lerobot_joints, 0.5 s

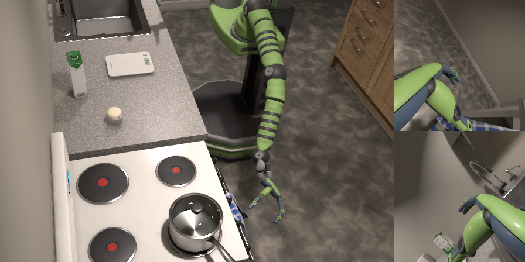R joints 0 43 10 142 -19 -92 55, 562 -3 1104, 48 88 2, 85 -47 22, 118, tips 15 -28 141, 23 110 144, 6 110 144. L joints 89 81 38 40 27 -27 32, 277 1108 703, 61 69 -39, 79 -51 34, 110, tips 15 22 143, 23 -104 144, 6 -103 144. Torso joints 512. Camera 905 1990 2214, -23 -66 -71, -96 26 7
{"right_j1.pos": 0.1, "right_j2.pos": 42.9, "right_j3.pos": 9.6, "right_j4.pos": 142.0, "right_j5.pos": -19.2, "right_j6.pos": -91.9, "right_j7.pos": 54.6, "right_grip.pos": 100, "right_thumb_x.pos": 15.1, "right_thumb_y.pos": -27.7, "right_thumb_z.pos": 140.8, "right_index_x.pos": 23.2, "right_index_y.pos": 110.2, "right_index_z.pos": 143.8, "right_middle_x.pos": 6.2, "right_middle_y.pos": 110.4, "right_middle_z.pos": 143.8, "left_j1.pos": 89.0, "left_j2.pos": 81.0, "left_j3.pos": 37.6, "left_j4.pos": 40.1, "left_j5.pos": 27.5, "left_j6.pos": -27.0, "left_j7.pos": 31.7, "left_grip.pos": 93, "left_thumb_x.pos": 15.2, "left_thumb_y.pos": 21.7, "left_thumb_z.pos": 143.1, "left_index_x.pos": 23.2, "left_index_y.pos": -103.6, "left_index_z.pos": 144.0, "left_middle_x.pos": 6.3, "left_middle_y.pos": -103.4, "left_middle_z.pos": 143.6, "t1.pos": 511.9}

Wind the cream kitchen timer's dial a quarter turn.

{"right_j1.pos": 0.1, "right_j2.pos": 42.8, "right_j3.pos": 9.6, "right_j4.pos": 142.0, "right_j5.pos": -19.3, "right_j6.pos": -91.9, "right_j7.pos": 54.6, "right_grip.pos": 100, "right_thumb_x.pos": 15.1, "right_thumb_y.pos": -27.7, "right_thumb_z.pos": 140.8, "right_index_x.pos": 23.2, "right_index_y.pos": 110.1, "right_index_z.pos": 143.8, "right_middle_x.pos": 6.2, "right_middle_y.pos": 110.4, "right_middle_z.pos": 143.8, "left_j1.pos": 92.0, "left_j2.pos": 75.5, "left_j3.pos": 35.7, "left_j4.pos": 53.0, "left_j5.pos": 21.1, "left_j6.pos": -33.5, "left_j7.pos": 33.3, "left_grip.pos": 93, "left_thumb_x.pos": 15.2, "left_thumb_y.pos": 21.9, "left_thumb_z.pos": 142.6, "left_index_x.pos": 23.3, "left_index_y.pos": -104.0, "left_index_z.pos": 143.7, "left_middle_x.pos": 6.5, "left_middle_y.pos": -103.7, "left_middle_z.pos": 143.2, "t1.pos": 511.9}
